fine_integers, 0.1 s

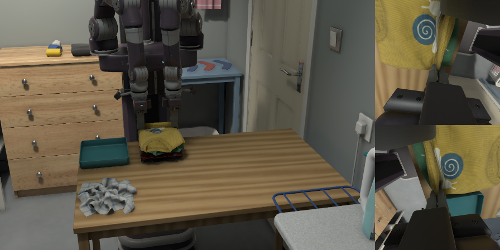R 315 -72 99, -1 -1 -100, 100 -2 -1, 7. L 318 67 99, 0 0 -100, -100 1 0, 7. Base. Camera 1994 -214 792, -91 18 -38, 20 98 -1
31547,-7189,9948,-22366,-22020,192,721,31838,6728,9874,22097,-22301,36,704,0,0,0

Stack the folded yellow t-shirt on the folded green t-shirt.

31281,-7162,9976,-22264,-22112,202,1921,31575,6745,9903,22109,-22313,-107,2004,-5,7,-2
